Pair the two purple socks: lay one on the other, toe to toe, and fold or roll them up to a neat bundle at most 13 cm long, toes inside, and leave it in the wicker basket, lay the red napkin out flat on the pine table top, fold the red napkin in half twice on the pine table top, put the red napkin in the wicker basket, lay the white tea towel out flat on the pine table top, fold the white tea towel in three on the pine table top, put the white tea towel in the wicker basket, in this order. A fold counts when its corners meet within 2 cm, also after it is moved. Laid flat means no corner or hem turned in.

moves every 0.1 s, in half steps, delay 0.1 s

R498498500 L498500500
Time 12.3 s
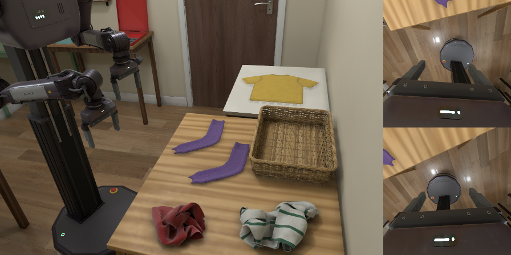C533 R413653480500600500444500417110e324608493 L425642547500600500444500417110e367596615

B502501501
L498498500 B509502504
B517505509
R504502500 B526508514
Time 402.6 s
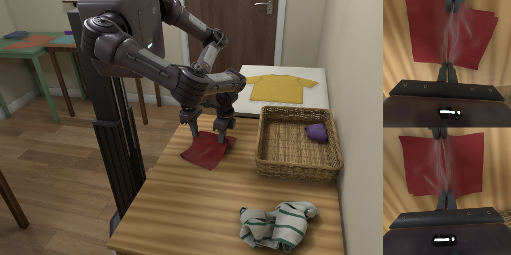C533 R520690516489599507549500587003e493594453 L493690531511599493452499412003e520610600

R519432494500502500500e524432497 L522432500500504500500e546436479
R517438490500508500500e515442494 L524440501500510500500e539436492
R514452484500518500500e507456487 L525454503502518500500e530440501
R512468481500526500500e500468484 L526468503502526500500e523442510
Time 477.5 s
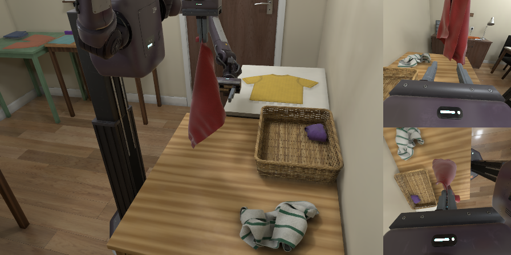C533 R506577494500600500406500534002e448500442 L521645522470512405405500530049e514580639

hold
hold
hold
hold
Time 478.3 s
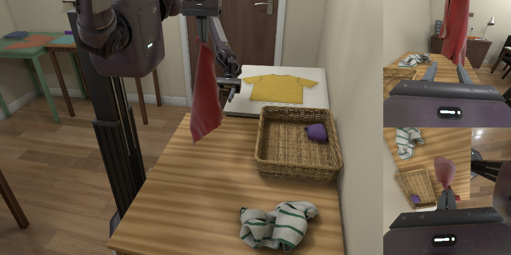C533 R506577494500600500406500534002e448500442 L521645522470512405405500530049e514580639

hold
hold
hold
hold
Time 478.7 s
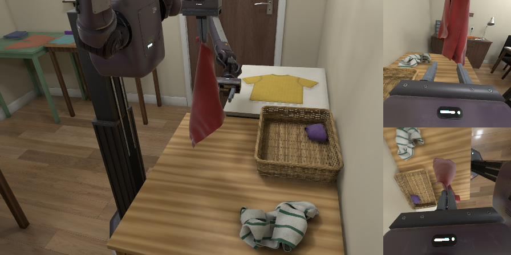C533 R506577494500600500406500534002e448500442 L521645522470512405405500530049e514580639

hold
hold
hold
hold
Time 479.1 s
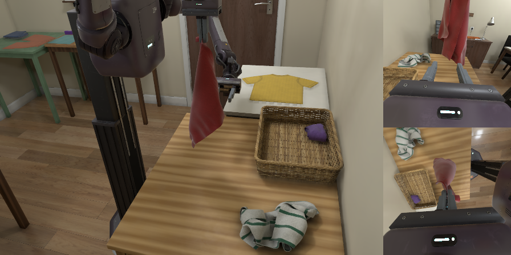C533 R506577494500600500406500534002e448500442 L521645522470512405405500530049e514580639

hold
hold
hold
hold
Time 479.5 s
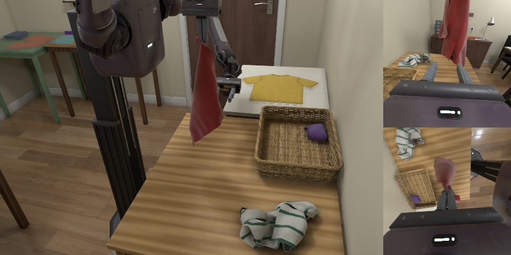C533 R506577494500600500406500534002e448500442 L521645522470512405405500530049e514580639

L490500477
L479504452
L473506436
L472506431e531524454
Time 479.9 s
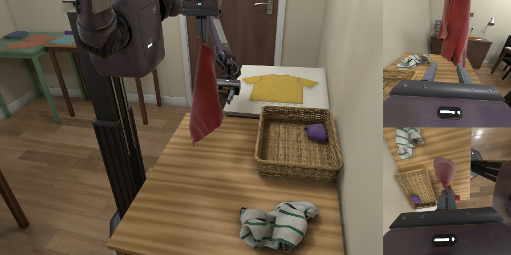C533 R506577494500600500406500534002e448500442 L519646517470512405405500530049e516582636

L475504436
L480504446
L483504456
L486504465
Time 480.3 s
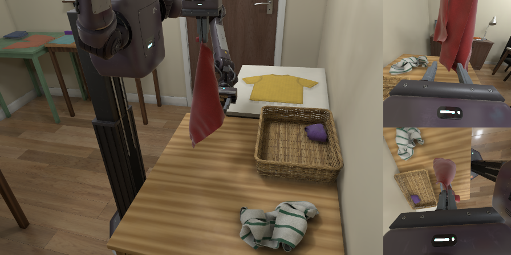C533 R506577494500600500406500534002e448500442 L514647503470512405405499530049e521587627

L490504477
L492500485
hold
L498500498
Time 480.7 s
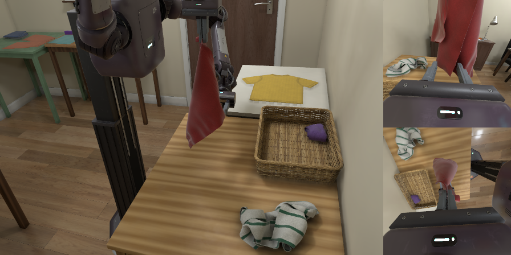C533 R506577494500600500406500534002e448500442 L512648498470512405405500530049e523590623

L498500500500500500460
L498498500500500500460
L498498500500500500460
hold
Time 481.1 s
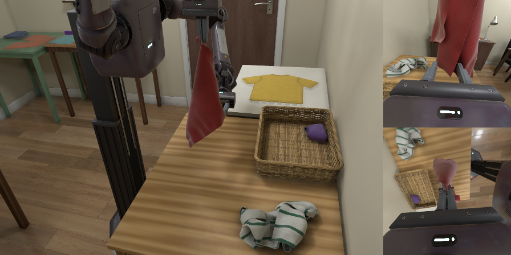C533 R506577494500600500406500534002e448500442 L512648497470512405405499530049e523590623

hold
L498500500500500500461
hold
L498498498
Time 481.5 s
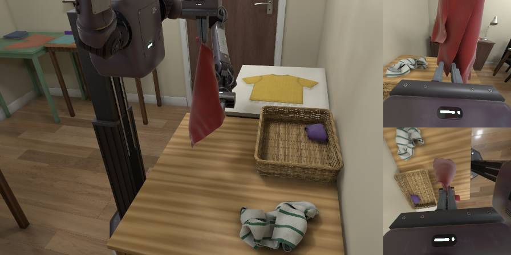C533 R506577494500600500406500534002e448500442 L512648497470512405405499530010e523590623

hold
hold
hold
hold
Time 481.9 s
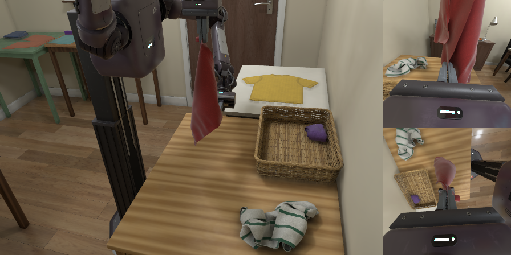C533 R506577494500600500406500534002e448500442 L512648497470512405405499530002e523590623

hold
hold
hold
hold
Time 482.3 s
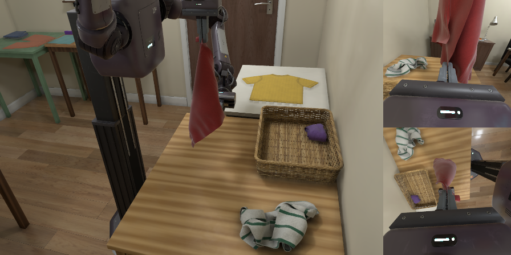C533 R506577494500600500406500534002e448500442 L512648497470512405405499530002e523590623

hold
hold
hold
hold
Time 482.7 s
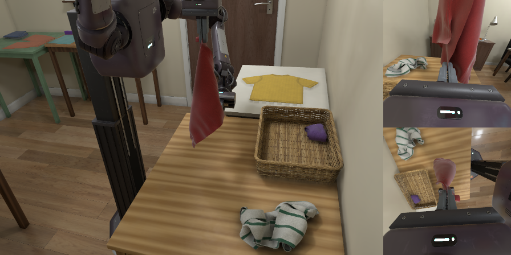C533 R506577494500600500406500534002e448500442 L512648497470512405405499530002e523590623

hold
hold
hold
hold
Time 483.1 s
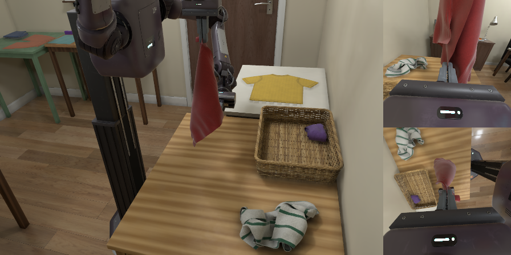C533 R506577494500600500406500534002e448500442 L512648497470512405405499530002e523590623

hold
hold
hold
hold
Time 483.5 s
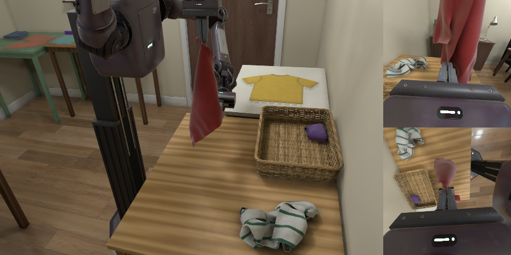C533 R506577494500600500406500534002e448500442 L512648497470512405405499530002e523590623

hold
hold
hold
hold
R499504494500492498500 L507494523510500495500
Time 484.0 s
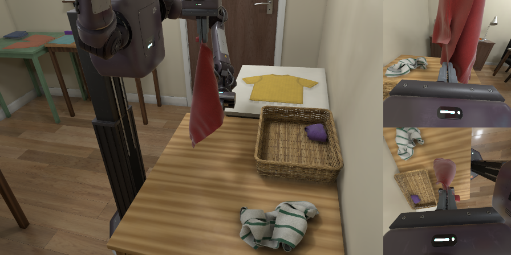C533 R506577494500600500406500534002e448500442 L512648497470512405405499530002e523590623

R501508488500484498500 L517490546521498490500
R502510486498480498500 L525486562529498489500
R506514483498478498500 L528484569535500488500e481428550
R510520481498476496500 L531480569537500486500e477428547
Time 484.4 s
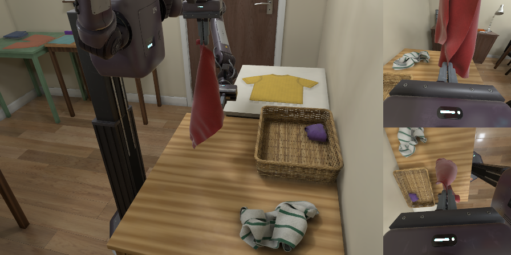C533 R507579492500600499403501525002e447501441 L516646506473526407404501529002e521581631

R512526479498476496500e515510488 L533480563537498486500e474442539
R514530476498476496500e526518483 L536478556537498486500e477452529
R516534476498476498500e525518487 L538476552537498486500e482460520
R518536476498474498500 L537474546537498486500e491462509
